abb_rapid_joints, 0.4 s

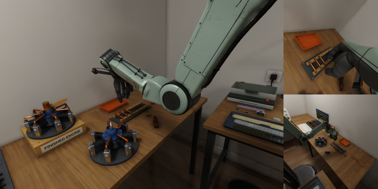R joints 1 18 92 -33 -93 59, 644 -115 151, 1 1 -100, 39 -92 -1, 37, tips 19 28 149, 31 84 150, 8 84 149, -13 48 80. Torso joints 734. Base. Camera 52 380 475, 62 -68 -38, -75 -66 -5
MoveAbsJ [1.3,18.5,92.4,-32.8,-93.0,59.0], vmax, fine, tool0;
g_MoveTo 37.0;
Set_thumb [19.4,27.9,148.6];
Set_index [30.8,83.9,149.8];
Set_middle [7.9,84.0,149.4];
Set_ring [-13.3,48.4,79.8];
Set_torso [734.4];
Set_base [0.0,0.0,0.0];

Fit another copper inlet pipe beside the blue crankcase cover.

MoveAbsJ [3.7,27.9,69.2,-36.7,-91.2,79.7], vmax, fine, tool0;
g_MoveTo 37.3;
Set_thumb [19.5,27.7,148.7];
Set_ring [-13.3,48.4,79.9];
